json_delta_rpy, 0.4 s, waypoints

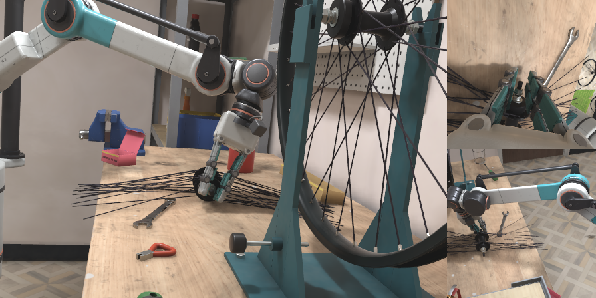R 787 132 43, -12 -37 -92, -72 -60 34, 23. Camera 1303 -673 275, -52 84 -15, 84 54 10

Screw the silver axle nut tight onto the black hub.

{"arm": {"position": {"x": -3.4, "y": -3.1, "z": 0.6}, "rotation": {"roll": 23.0, "pitch": -24.5, "yaw": -5.1}}}
